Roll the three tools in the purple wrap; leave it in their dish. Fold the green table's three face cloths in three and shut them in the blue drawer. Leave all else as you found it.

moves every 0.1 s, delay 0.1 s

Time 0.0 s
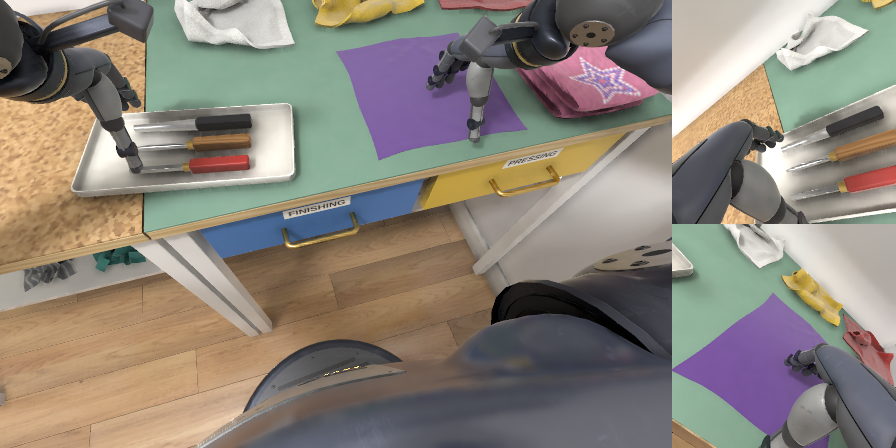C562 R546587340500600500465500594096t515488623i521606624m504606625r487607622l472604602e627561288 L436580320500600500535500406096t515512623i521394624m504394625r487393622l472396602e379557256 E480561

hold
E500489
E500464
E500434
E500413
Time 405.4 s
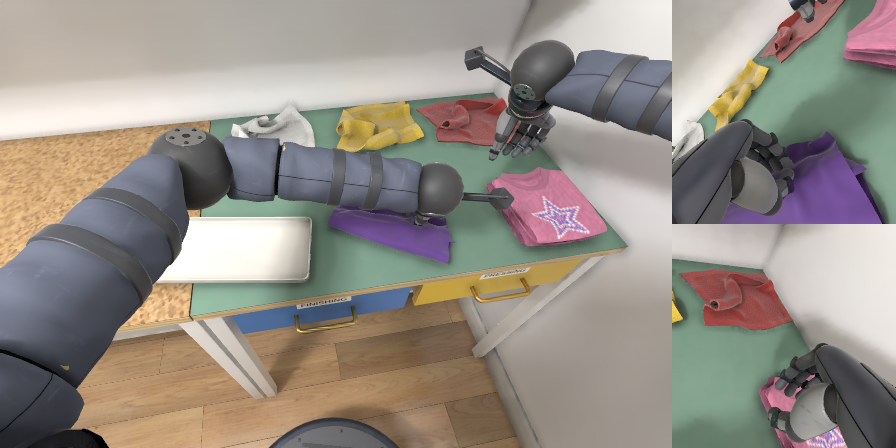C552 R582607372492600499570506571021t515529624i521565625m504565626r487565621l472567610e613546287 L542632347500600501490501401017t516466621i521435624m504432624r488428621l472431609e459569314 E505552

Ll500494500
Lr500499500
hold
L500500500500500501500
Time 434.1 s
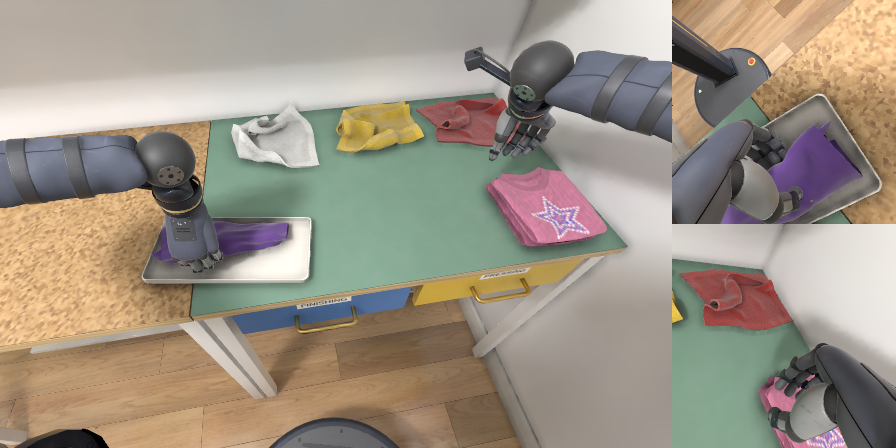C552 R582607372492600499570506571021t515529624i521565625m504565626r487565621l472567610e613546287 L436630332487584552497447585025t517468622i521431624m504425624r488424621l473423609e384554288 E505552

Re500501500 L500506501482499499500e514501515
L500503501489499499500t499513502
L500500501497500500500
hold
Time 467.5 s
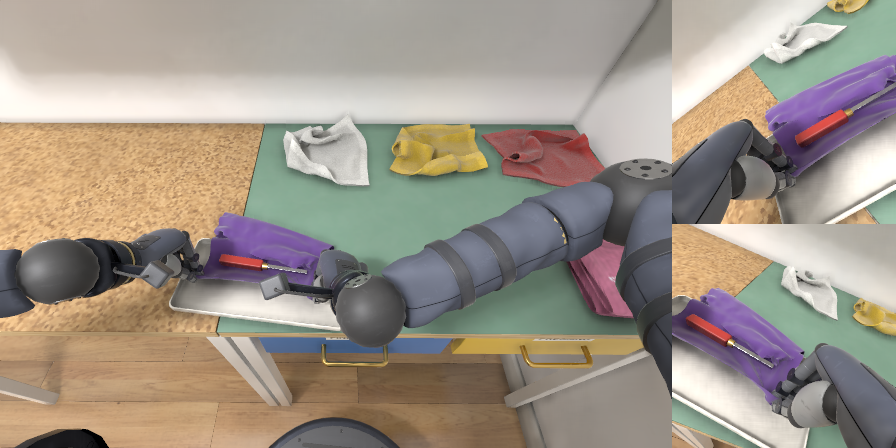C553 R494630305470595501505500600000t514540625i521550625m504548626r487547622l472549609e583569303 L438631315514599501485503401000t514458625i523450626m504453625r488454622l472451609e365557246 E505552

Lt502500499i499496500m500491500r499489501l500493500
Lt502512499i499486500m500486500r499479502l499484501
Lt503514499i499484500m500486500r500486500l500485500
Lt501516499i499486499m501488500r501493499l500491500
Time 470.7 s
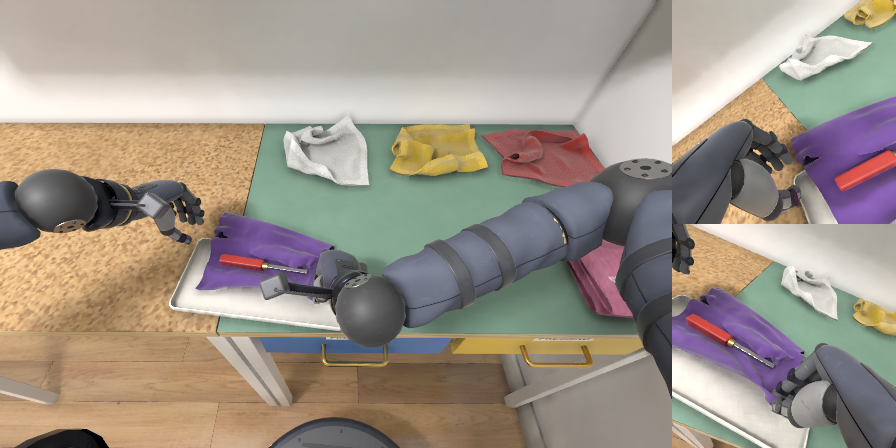C552 R494630305470595501505500600000t514540625i521550625m504548626r487547622l472549609e583569303 L436620332514599502485504401026t515474624i521433625m504433625r488432622l473430609e367556254 E505552

L503500501504514503500
L502500502505517504500i500499500
L502500502506517503500
L503500502506517503500
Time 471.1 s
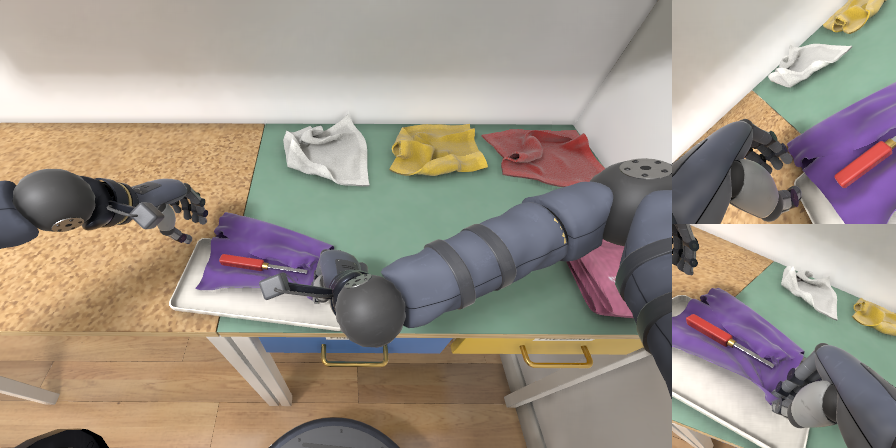C552 R494630305470595501505500600000t514540625i521550625m504548626r487547622l472549609e583569303 L437620333511599504468508406028t515475624i521432625m504431625r488431622l473429609e367557253 E505552

L503501502505517504500
L502501502505517504500
L502501503505517503500
L502501503505517503500
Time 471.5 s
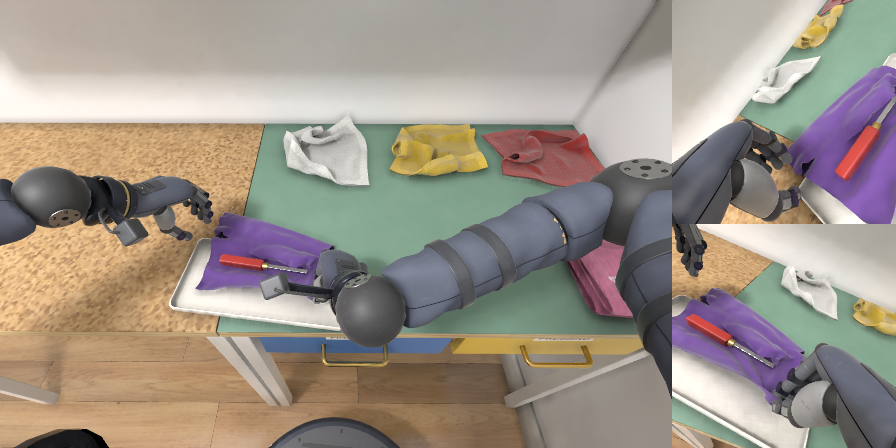C552 R494630305470595501505500600000t514540625i521550625m504548626r487547622l472549609e583569303 L438620334507599511442513420028t515475624i521432625m504431625r488431622l473429609e367557253 E505552

L502501502506517503500
L502501502506516504500e501497505
Re502503499 L502502502505516504500
L502502503505517503500
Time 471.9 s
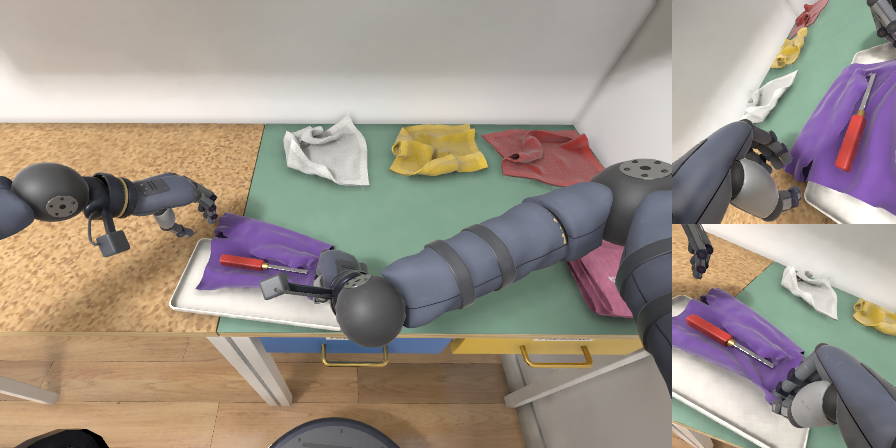C553 R494630305470595501505500600000t514540625i521550625m504548626r487547622l472549609e583570303 L439621335506598517425515435028t515475624i521432625m504431625r488431622l473429609e367557255 E505552

L502502502505518503500
L502502503506517504500
R500500500 L502502503506517504500e502498509
L502502503505517504500
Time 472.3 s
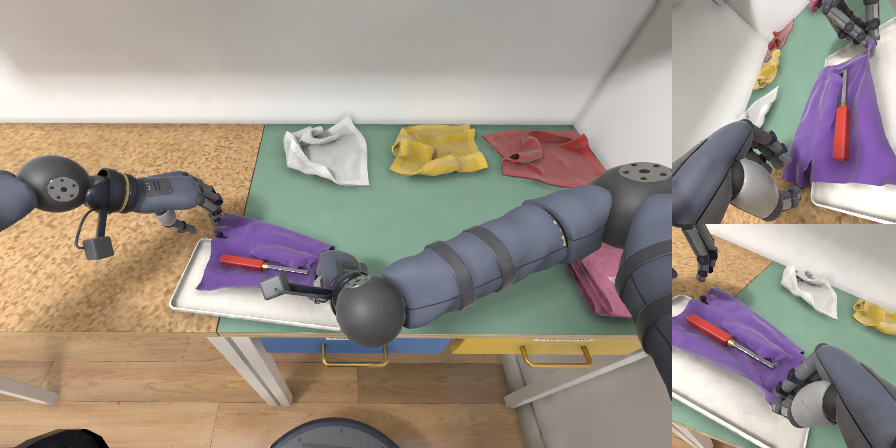C552 R494630305470595501505500600000t514540625i521550625m504548626r487547622l472549609e584570302 L439622337505597524409515461028t515475624i521432625m504431625r488431622l473429609e368557258 E505552

L502502503505517504500
L502504502505517503500
L501504503506517503500
L501503503506517504500
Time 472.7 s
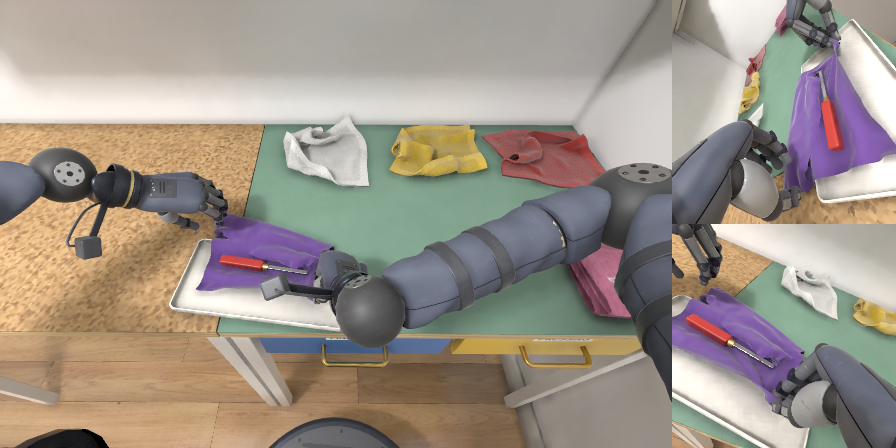C552 R494630305470595501505500600000t514540625i521550625m504548626r487547622l472549609e584571302 L440624338507595530402512486028t515475624i521432625m504431625r488431622l473429609e369558262 E505552

L502503503505517504500
L502503503505517503500
L501505503505515503500
L501507504503509502500
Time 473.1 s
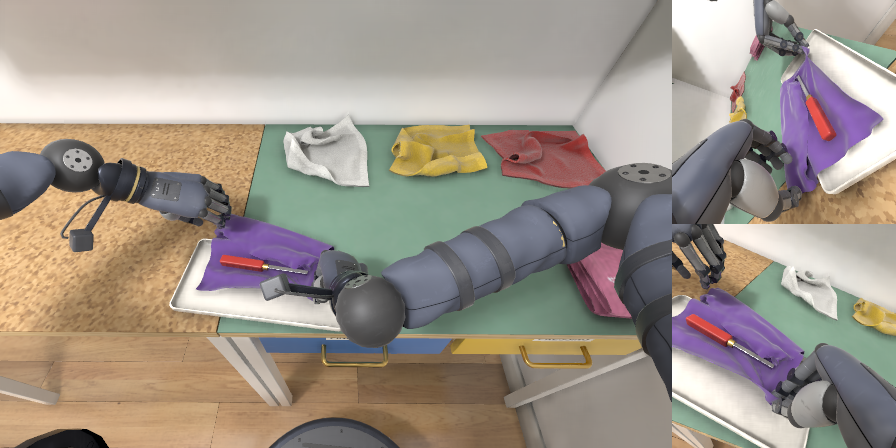C552 R494630305470595501505500600000t514540625i521550625m504548626r487547622l472549609e584571302 L441625340510593534401507509028t515475624i521432625m504431625r488431622l473429609e371559266 E505552

L501509504501503501500e504500509
L502512504
L502512504
L501509502
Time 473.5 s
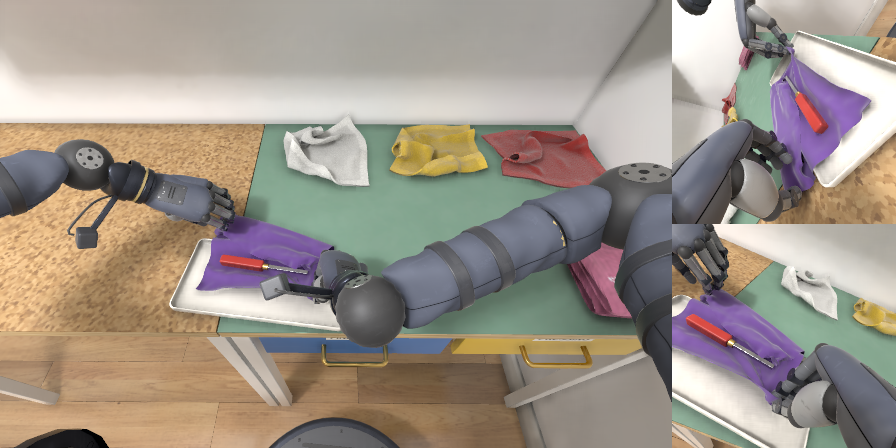C552 R494630305470595501505500600000t514540625i521550625m504548626r487547622l472549609e584571302 L442630342511593536402505518028t515475624i521432625m504431625r488431622l473429609e373560270 E505552

hold
hold
L500499500
hold
hold
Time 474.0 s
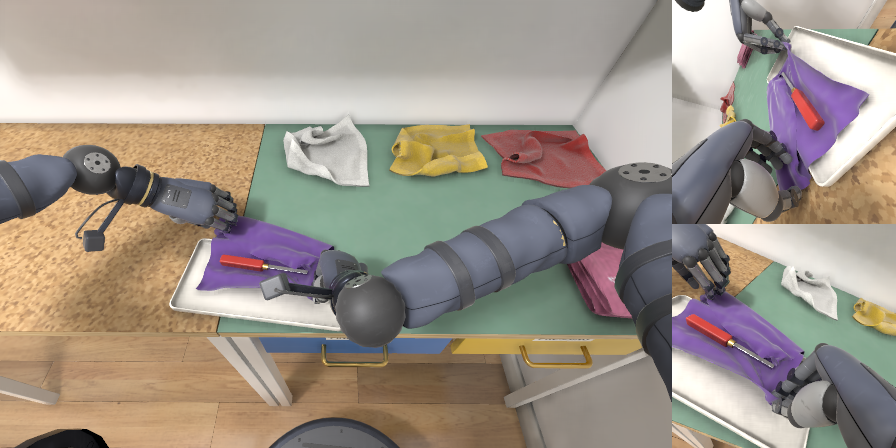C552 R494630305470595501505500600000t514540625i521550625m504548626r487547622l472549609e584571302 L442631342511593536402505517028t515475624i521432625m504431625r488431622l473429609e373560270 E505552

L500499500
L500498500
hold
hold
hold
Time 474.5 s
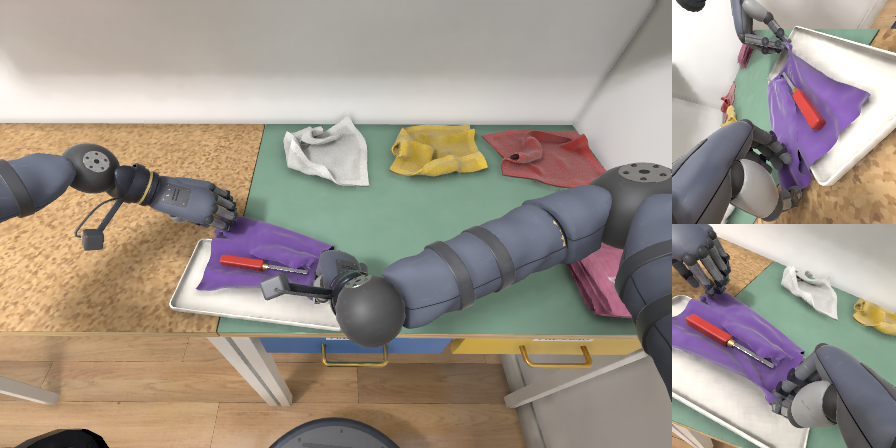C552 R494630305470595501505500600000t514540625i521550625m504548626r487547622l472549609e584571302 L442631342511593536402505517028t515475624i521432625m504431625r488431622l473429609e373560270 E505552

L500503500
L501507501
L501508501
L500509501
L500512502i501498501
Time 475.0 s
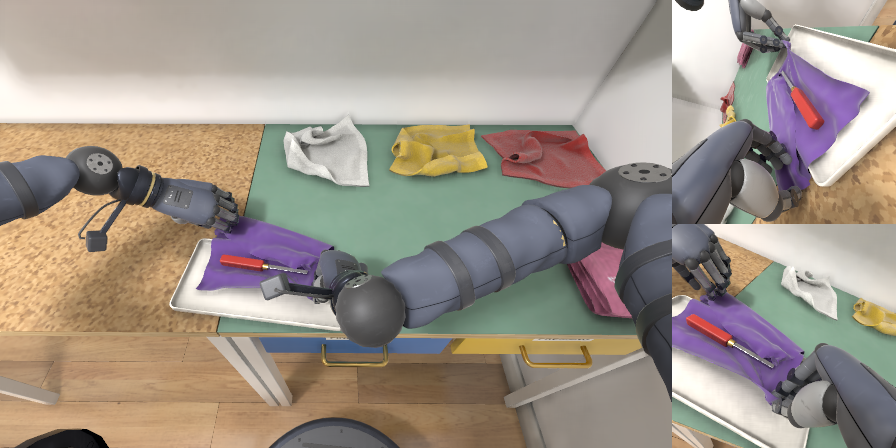C552 R494630305470595502505500600000t514540625i521550625m504548626r487547622l472549609e584571303 L442632343512592536402506518028t515475624i520433625m504431625r488431622l473429609e373561271 E505552

L500514502i501497501
L499514502i501495502
Li501494502
Li501492502
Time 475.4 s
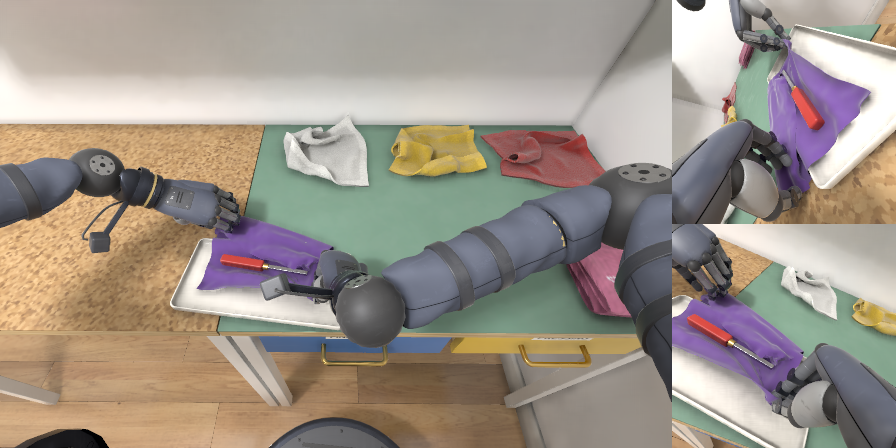C552 R494630306470595502505500600000t514540625i521550625m504548626r487547622l472549609e583571303 L443632344513592537402507518026t515475624i520436624m504431625r488431622l473429609e373562272 E505552

Li502492503
Lt500496500i501497502m500504500r500505500l500504500
Lt500495500i501499502m500505500r500506500l500505500
Lt500495500i500500502m500505500r500506500l500505500
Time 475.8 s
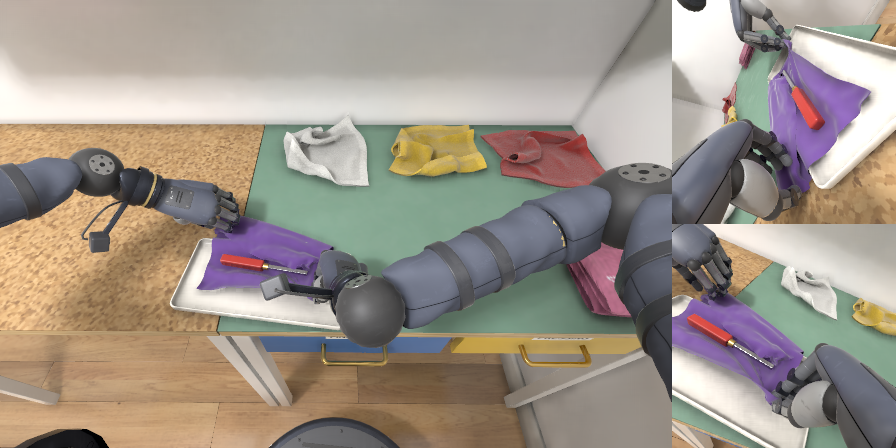C552 R494630306470595502505500600000t514540625i521550625m504548626r487547622l472549609e583571303 L443632344513592537402507518023t515473624i521436624m504433625r488434622l473431609e373562272 E505552

Lt500496500i500500502m500505500r500506500l500505500
Lt500496500i501501501m500505500r500506500l500504500
Lt500496500i501501501m500505500r500506500l500504500
Lt500496500i500503501m500505500r500506500l500504500
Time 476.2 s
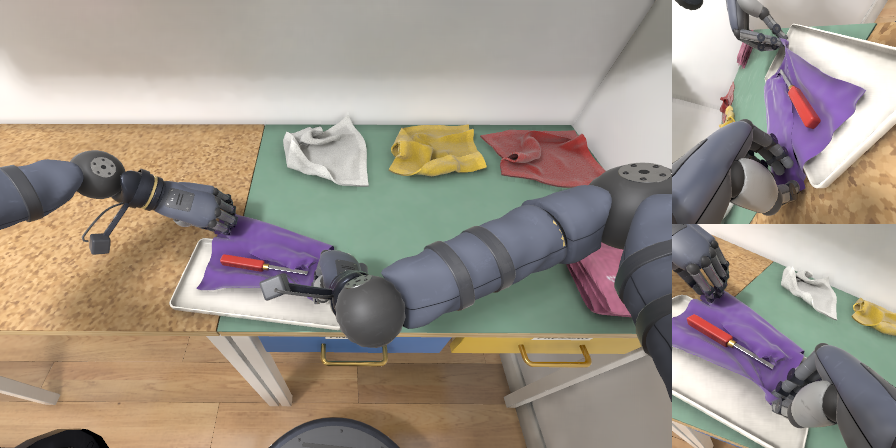C552 R494630305470595501505500600000t514540625i521550625m504548626r487547622l472549609e584571302 L442635343512593536402506518012t515467624i521438625m504441625r488443622l473438609e374562272 E505552

Lt500496500i500504500m500505500r500505500l500504500
Lt500496500i500505500m500505500r500505500l500504500
Lt500496500i500506500m500505500r500505500l500504500
Lt499495500i500505500m500505500r500505500l500504500
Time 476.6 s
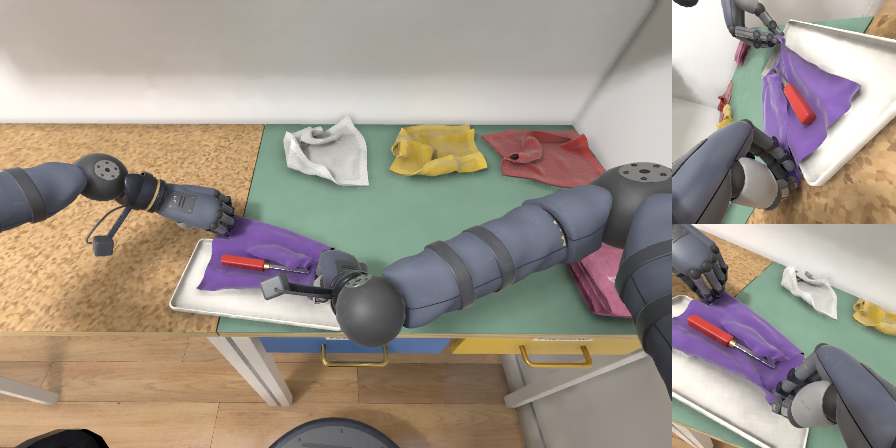C552 R494630305470595501505500600000t514540625i521550625m504548626r487547622l472549609e584571303 L442636343511593536402505517001t516462624i521444626m504447626r488449622l473443609e374562272 E505552

Lt499495500i500506500m500505500l500505500
Lt500495500i500506499m500505500l500505500
Lt500494500i500506499l500505500
Li500505498
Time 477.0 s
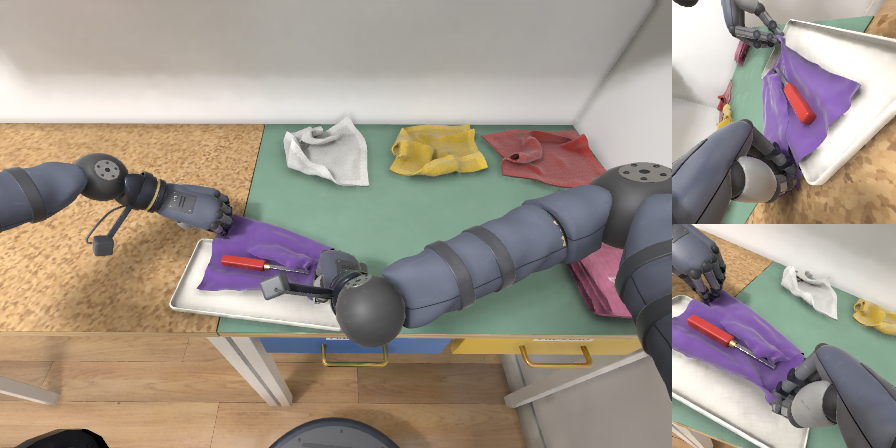C552 R494630305470595501505500600000t514540625i521550625m504548626r487547622l472549609e584571303 L442636343511593536402505517000t515459625i521449626m504451626r488453622l472448609e374562272 E505552

Lt501491497i499506498m500504498
Lt502480493i499511496m500506497l500501500
Lt503473490i498513495m500507496
Lt503475490
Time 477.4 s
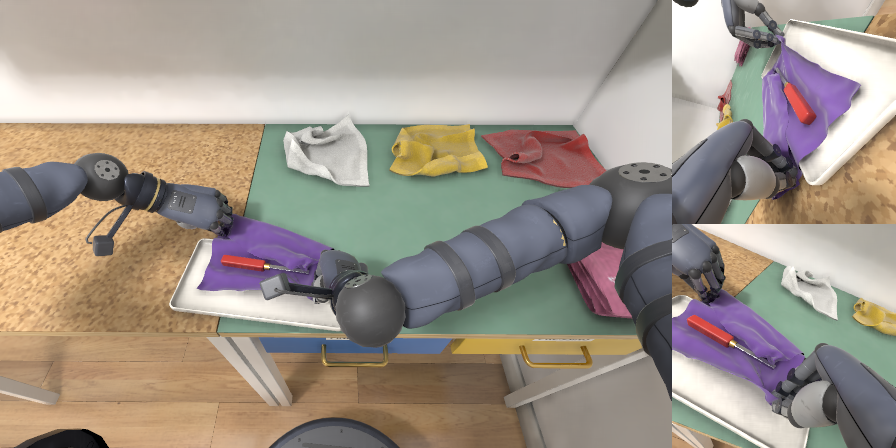C552 R494630305470595501505500600000t514540625i521550625m504548626r487547622l472549609e584571302 L442636343511593536402505517000t514457625i521450625m503452626r488453622l472451609e374562272 E505552

hold
hold
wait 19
L499495499
L498489499
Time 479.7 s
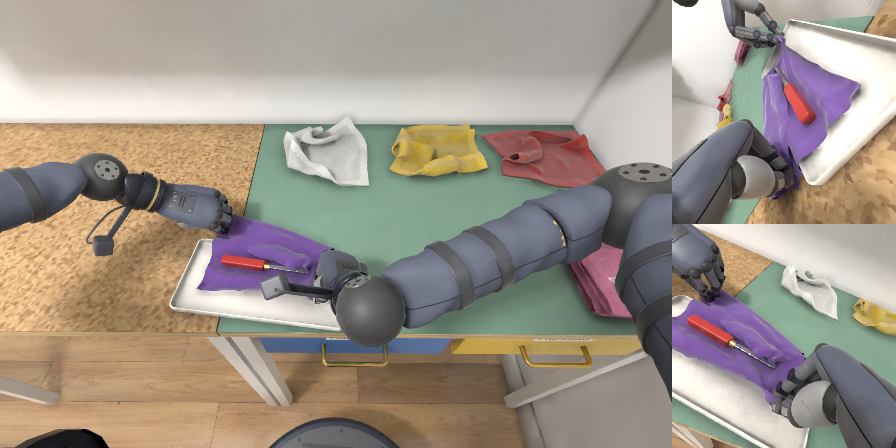C552 R494630305470595501505500600000t514540625i521550625m504548626r487547622l472549609e584571302 L442636343511593536402505517000t512457625i517450625m503453626r488453622l472451609e374562272 E505552

L498486499
L498487498
L498487499
L498487499t503498500i504502500m501499500r500498500l500499500
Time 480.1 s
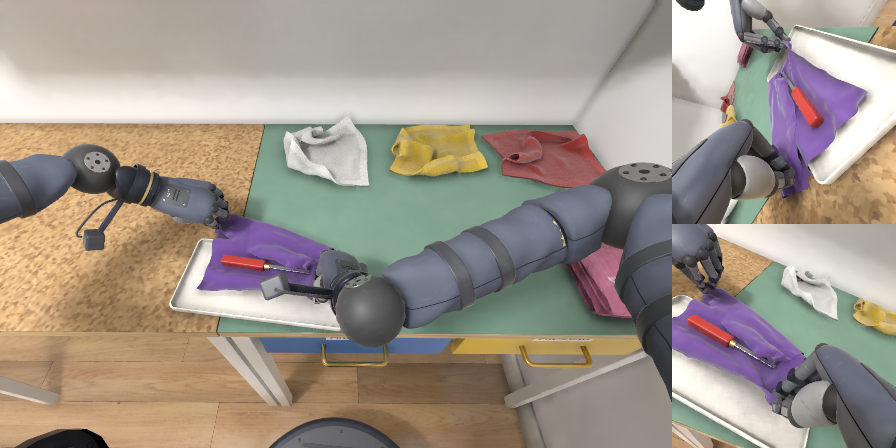C552 R494630305470595501505500600000t514540625i521550625m504548626r487547622l472549609e584571302 L441631343511593536402505517000t512457625i517450625m503453626r488453622l472451609e373560270 E505552

Lt503500499i504500500m501497499r500496500l500496500
L500498500r500497500
hold
Lt502492497i499504498m501501499
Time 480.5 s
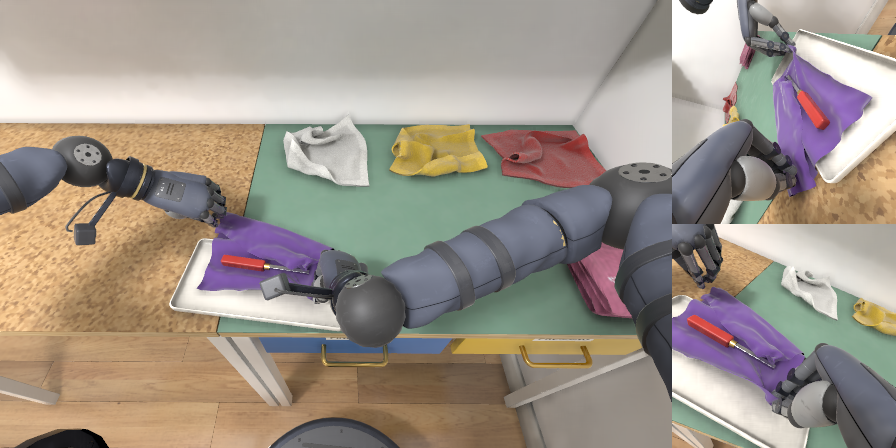C552 R494630305470595501505500600000t514540625i521550625m504548626r487547622l472549609e584571302 L441627343511593536402505517000t514459625i521449626m504450625r488449622l473448609e372560269 E505552

Lt501494498i499503499
L501500499m500501500
L511500497t501500500i500499500m500496501r500495500l499496501
L522500495499500501500t501512501i501488501m499485502r499486501l498487501e505496511
L526501495498500502500t501521500i501479500m500481500r500482501l500479500
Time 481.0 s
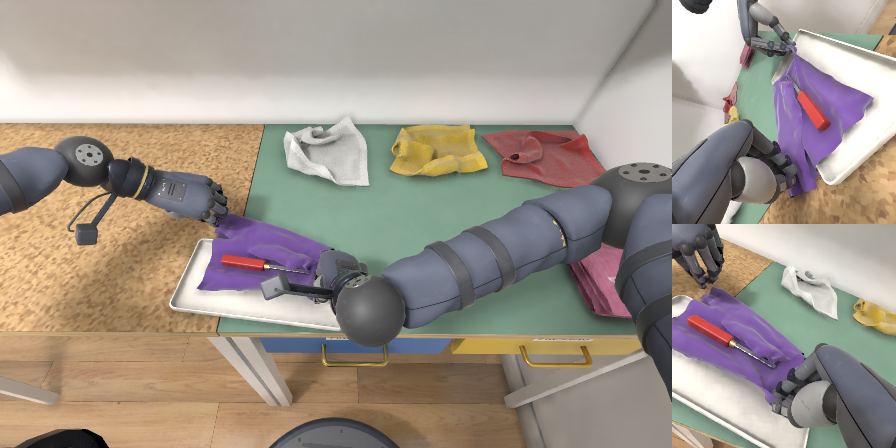C552 R494630305470595501505500600000t514540625i521550625m504548626r487547622l472549609e584571303 L444627342511593536402505517000t514458624i521447626m504447626r488446622l472445610e373559271 E505552

L524501496498500502500t501521500i500482500m500480500r500482500l501482499
L519503496i499487499m500488499l501489499
L514504497499500500500r500493499l501495500
L510504498
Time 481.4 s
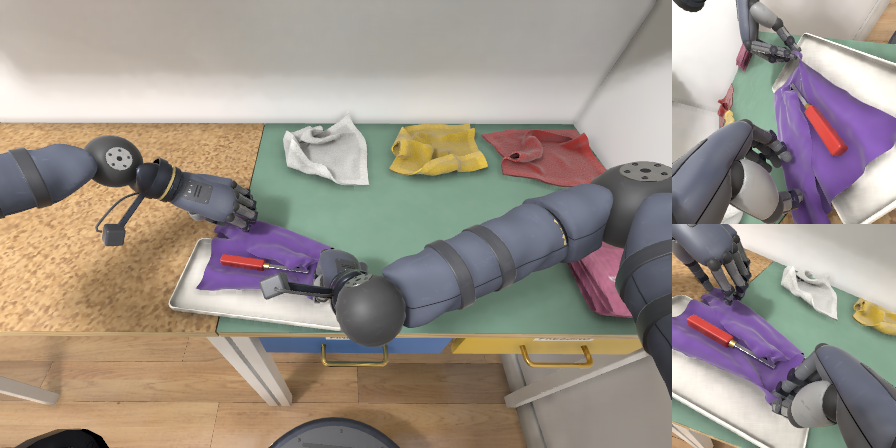C553 R494630305470595501505500600000t514540625i521550625m504548626r487547622l472549609e583570302 L453627340509594534402503517038t515479625i521427626m504426626r487427622l472425609e375558275 E505552

L508505498l500499500
L505505499
L502504500
L500504500
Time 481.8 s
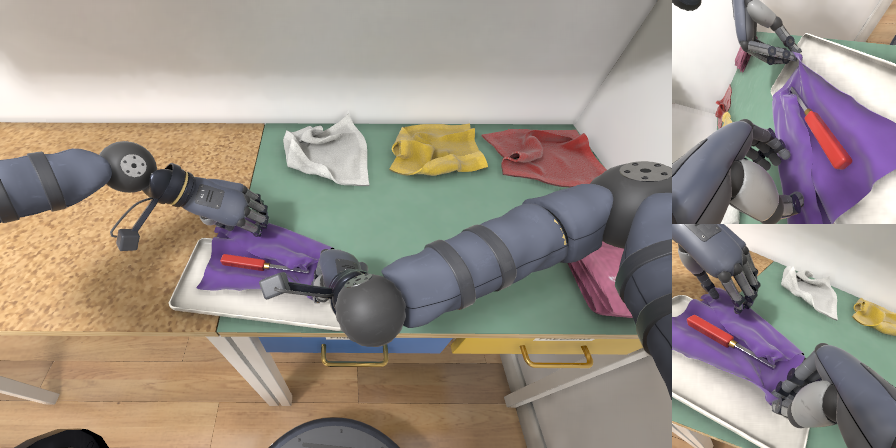C552 R494630305470595501505500600000t514540625i521550625m504548626r487547622l472549609e584570302 L456630340509594533402504517042t515481625i521424625m504425625r487424622l473422609e377559277 E505552

L499504500
hold
hold
hold
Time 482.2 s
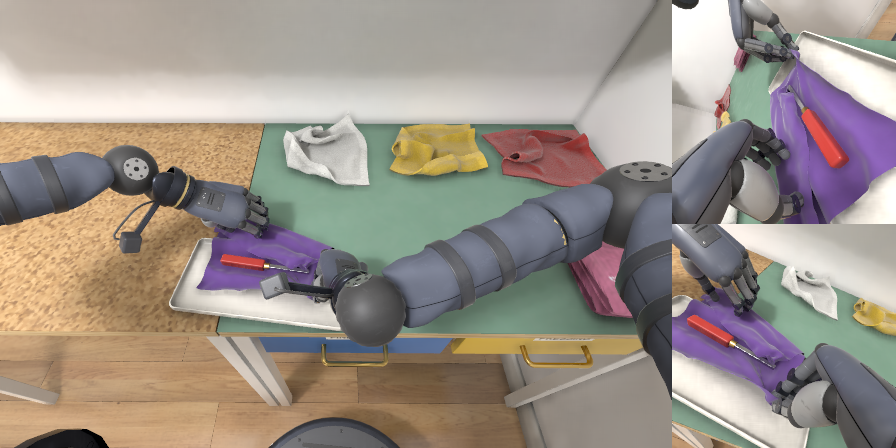C552 R494630305470595501505500600000t514540625i521550625m504548626r487547622l472549609e584570303 L456631340509594533402504517042t515481625i521424625m504425625r487424622l473422609e377559278 E505552

L500501499500500499500
L500502500
L500502500500500499500
hold
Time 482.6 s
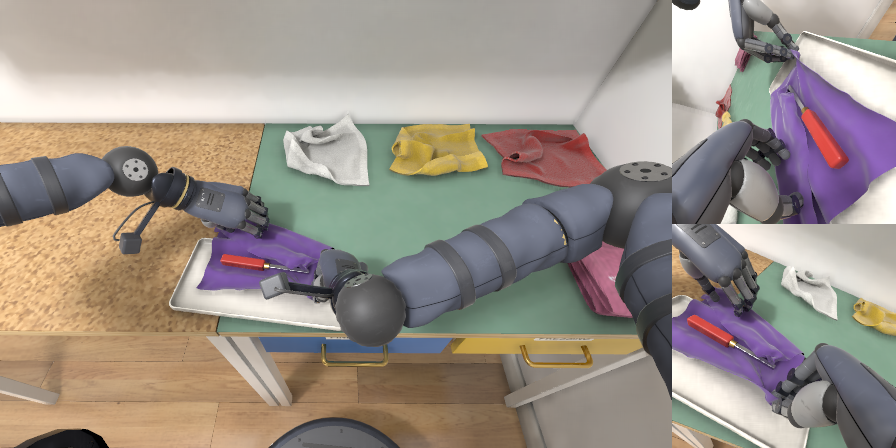C552 R494630305470595501505500600000t514540625i521550625m504548626r487547622l472549609e584570303 L456631340510594533402505517042t515482625i521424625m504425625r487424622l473422609e377560278 E505552

hold
L500501503t501500500
L501501505
L501502506
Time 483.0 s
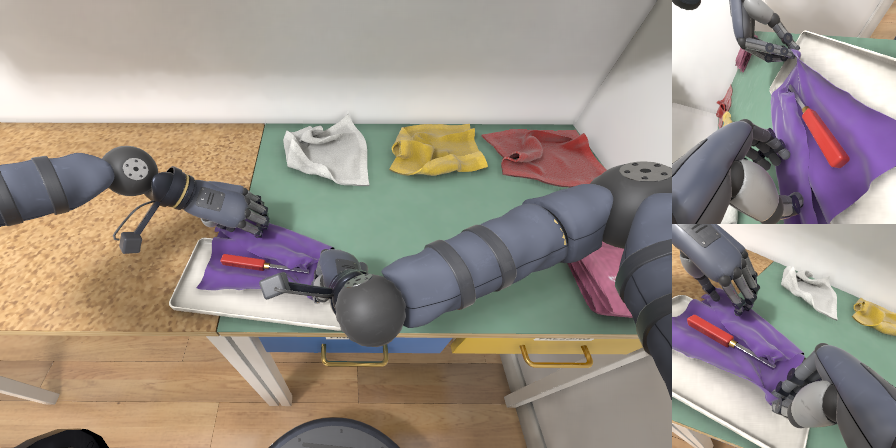C552 R494630305470595501505500600000t514540625i521550625m504548626r487547622l472549609e584570303 L456631341510594533402505517042t515482624i521425625m504425625r487424622l473422609e377560278 E505552

L501502506i501500500
L501502506
L501502506
L501502506
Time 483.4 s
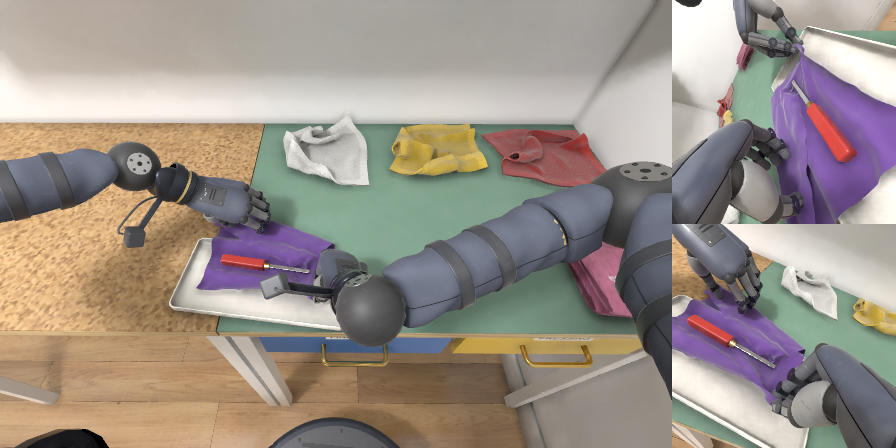C552 R494630305470595501505500600000t514540625i521550625m504548626r487547622l472549609e584570303 L457631343511594533402505517042t515482624i522424625m504425625r487424622l473422609e378560280 E505552

L501502506i500501500
L501502506
L501502507
L501502507
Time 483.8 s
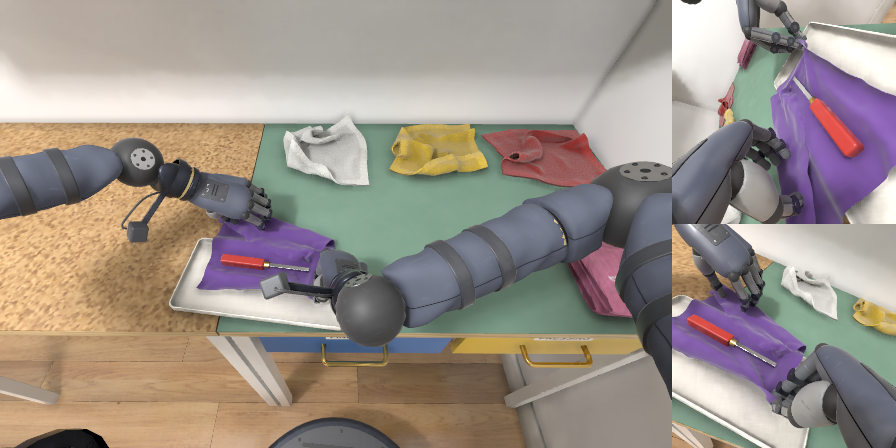C552 R494630305470595501505500600000t514540625i521550625m504548626r487547622l472549609e584570303 L457631346511594533402505518042t515482624i522425625m504425625r487424622l473422609e379561281 E505552

L501502506i499501501
Lt501501500
hold
Li499500500
